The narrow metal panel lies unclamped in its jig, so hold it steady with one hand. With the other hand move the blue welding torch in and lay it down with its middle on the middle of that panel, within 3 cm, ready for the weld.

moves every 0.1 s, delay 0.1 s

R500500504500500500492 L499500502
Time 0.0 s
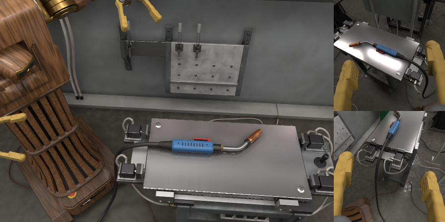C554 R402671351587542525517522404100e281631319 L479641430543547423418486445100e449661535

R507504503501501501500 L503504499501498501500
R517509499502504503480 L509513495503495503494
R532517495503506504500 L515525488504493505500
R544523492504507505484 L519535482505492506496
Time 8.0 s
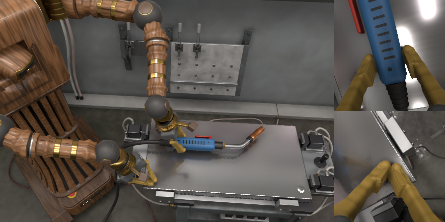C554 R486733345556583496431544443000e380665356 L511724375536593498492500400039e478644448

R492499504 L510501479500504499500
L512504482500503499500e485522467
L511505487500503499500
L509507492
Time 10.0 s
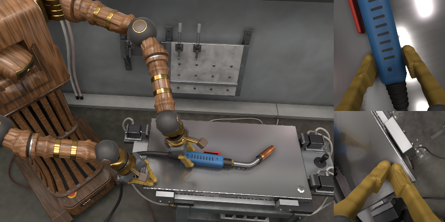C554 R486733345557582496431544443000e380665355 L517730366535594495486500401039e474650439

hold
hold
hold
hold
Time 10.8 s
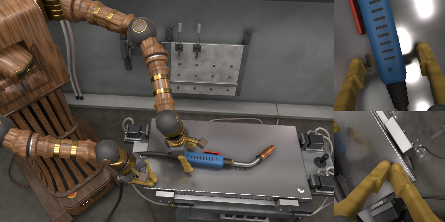C554 R486732346556583496431544443000e380664354 L518729366536593495486500401079e475648439

R481451506499500499540 L494454506
R473448509499500500540 L491449509e501484502
R467451511500501500540 L488449512
R461456513500500500540 L485450515
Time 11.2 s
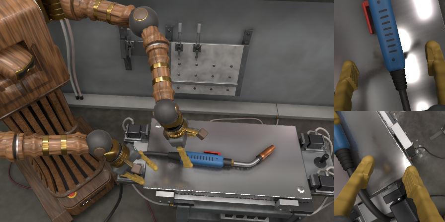C554 R480716347557582495431544443061e373651340 L516714367536593495486500401100e477640445

R460464513500500500530 L484455516
R466473511 L485465514500500500500
R476483509 L489478512
R486492506 L493489508
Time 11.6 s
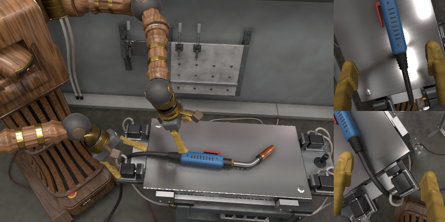C554 R468705350558581494431545443100e364643332 L511700372537593494486500401100e478632451

hold
hold
hold
hold
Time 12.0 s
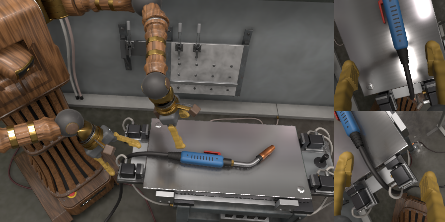C554 R466704351557582495431545443100e363642331 L510698373536593495486500401100e478631452

hold
hold
R497498502
R497498503
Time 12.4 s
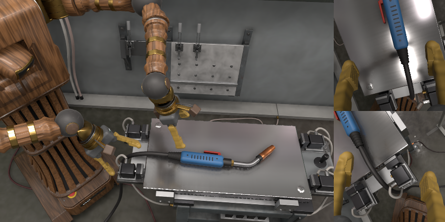C554 R466704351557582495431544443100e363642331 L510698373536593495486500401100e478631452

hold
hold
hold
hold
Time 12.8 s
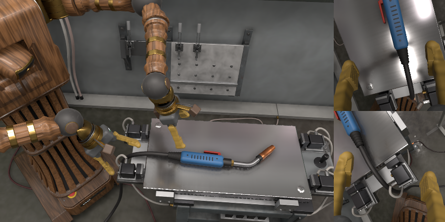C554 R466703351557582495431544443100e363642331 L510698373536593495486500401100e478631452

hold
hold
hold
hold
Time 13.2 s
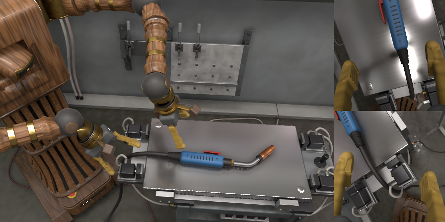C554 R466703351557582495431544443100e363642331 L510698373536593495486500401100e478631452

hold
hold
hold
hold
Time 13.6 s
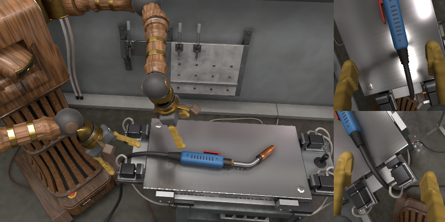C554 R466703351557582495431544443100e363642331 L510698373536593495486500401100e478631452

hold
hold
hold
hold
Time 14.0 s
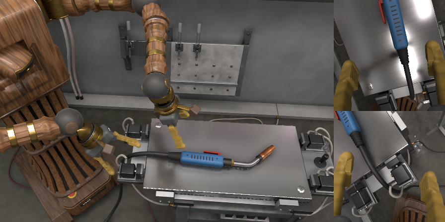C554 R466703351557582495431544443100e363642331 L510698373536593495486500401100e478631452

done
